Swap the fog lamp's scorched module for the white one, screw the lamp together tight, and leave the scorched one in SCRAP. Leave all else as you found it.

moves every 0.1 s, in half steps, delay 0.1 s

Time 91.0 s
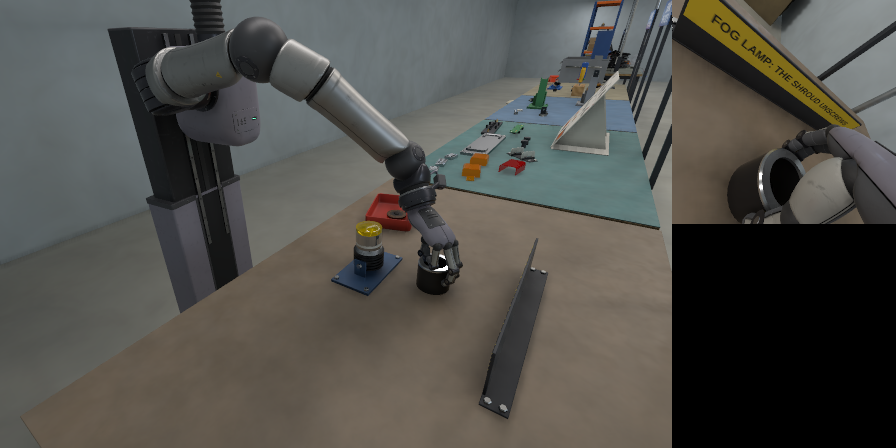C527 R545588380500600500543500410054t512505605i520571605m506571605r492534555e473500399

R499496501i499486499m499486497
R499482501t502530494i499484498m500484496r500500498
R500464503500496500500t502529495r500500498
R500438503500484500500r500500498
R499420504500470500500
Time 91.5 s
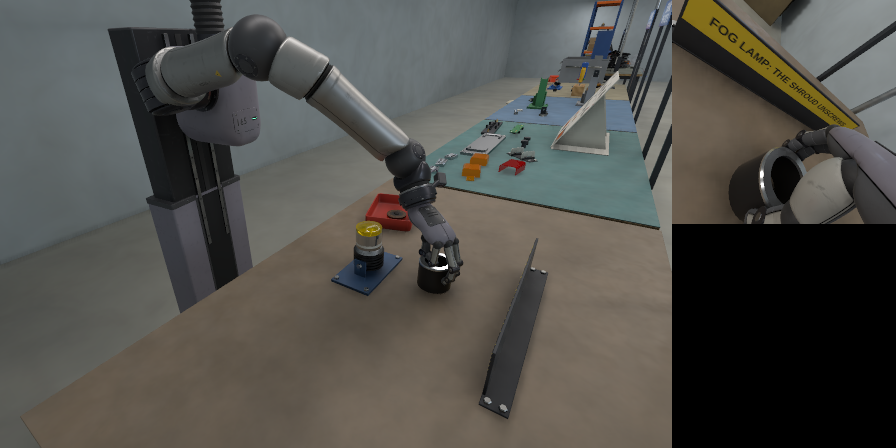C527 R545586380500600500544500410052t513506605i521570605m505571605r492534551e472497399

R497406503500460500500r500500498
R494402503500454500500
R484404507500452500500
R470410515500452500500i498485498r500501499
R450426524500452500500
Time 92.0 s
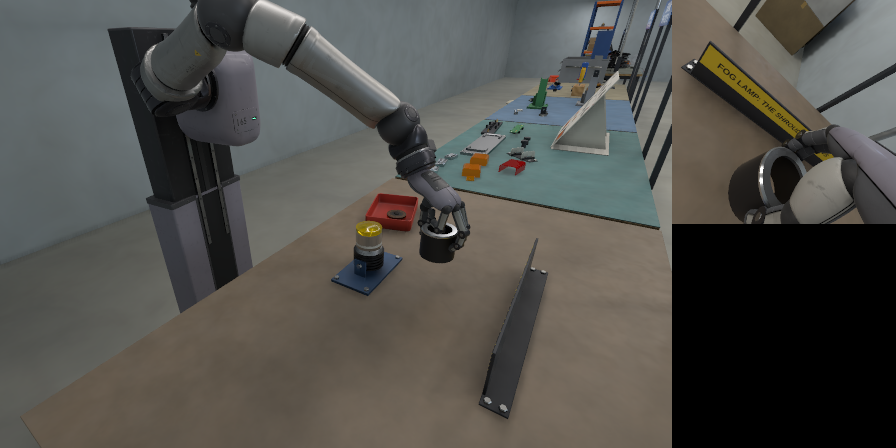C527 R544568380500600500567500426052t513506605i521570605m505571605r492534549e461484393

R433444532500452500500
R420464536500452500500m500485497r500501499
R413480540500452500500
R410490543500452500500
R412498542500454500500
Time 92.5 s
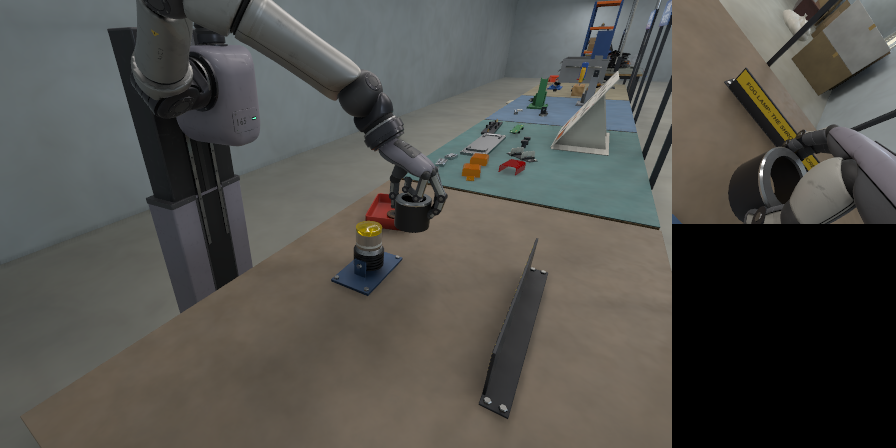C527 R530559386500600499588499452052t513506605i521570605m506571605r492535547e444476386

R420506539501456501500
R433512532501460501500
R456512524501472501500
hold
hold
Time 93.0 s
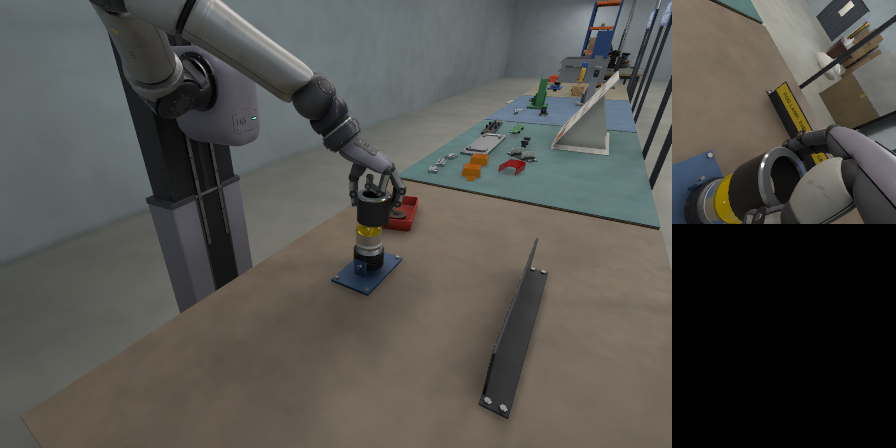C527 R517560392500600500597500477052t513506605i521570605m506571605r492536547e432476381

hold
hold
hold
R501502501
R501506501
R501516501
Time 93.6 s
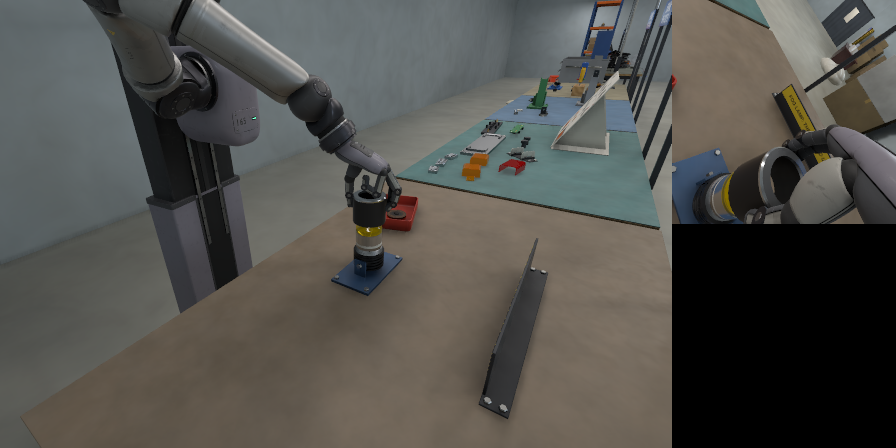C527 R516561392500600500598500478052t513506605i521570605m506571605r492536547e432476381

R501526501
R500538503
R500548503
R500548503
R500544500
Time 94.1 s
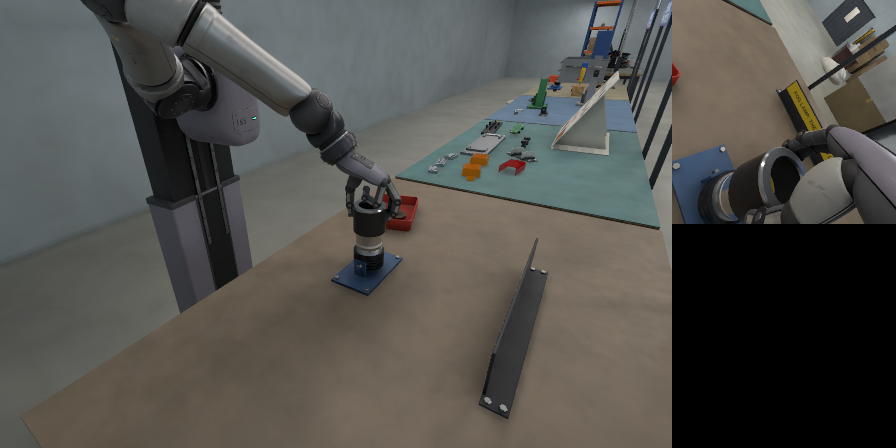C527 R516567392500600500598500478052t513506605i521570605m506571605r492536547e435479380

R500534500
R500526503
R500518503
R500512503
hold
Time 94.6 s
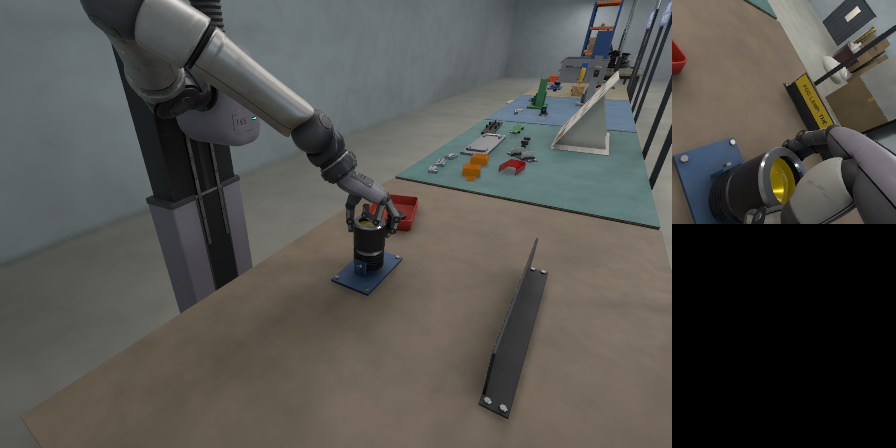C527 R516574392500600500597500478052t513506605i521570605m506571605r492536547e437485378

hold
hold
R500502500500528500500
R500502500500558500500e517520497
R500504500500596500500
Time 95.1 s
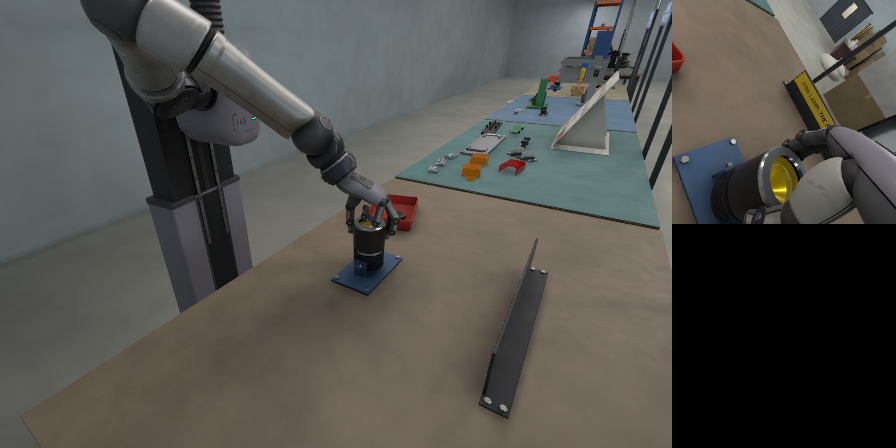C527 R516574392500600500594500467052t513506605i521570605m506571605r492536547e438486377

R500504500500622500500
R500502500500638500500
R501502501499646501500
R500502503499648501500
R500502503499650501500e593532552
